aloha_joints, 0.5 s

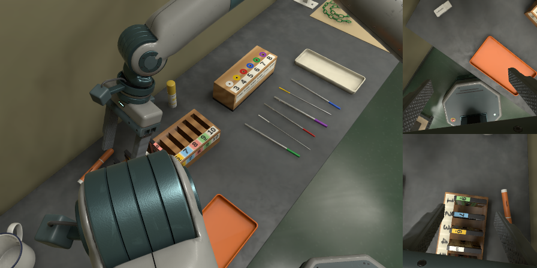R joints -58 134 39 88 123 -44 -18, 728 -355 146, 31 26 -92, 63 -77 -1, 84. L joints 103 4 -80 75 -80 103 -106, 617 -69 282, 0 0 -100, 0 -100 0, 128. Torso joints 646. Camera 584 18 754, -5 -57 -82, -100 7 1
[1.792, 0.069, -1.400, 1.316, -1.402, 1.803, -1.856, 1.00, -1.005, 2.338, 0.685, 1.528, 2.144, -0.765, -0.307, 0.66, 0.646]

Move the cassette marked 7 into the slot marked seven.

[1.792, 0.069, -1.400, 1.315, -1.401, 1.803, -1.857, 1.00, -1.024, 2.339, 0.695, 1.523, 2.144, -0.741, -0.320, 0.66, 0.646]
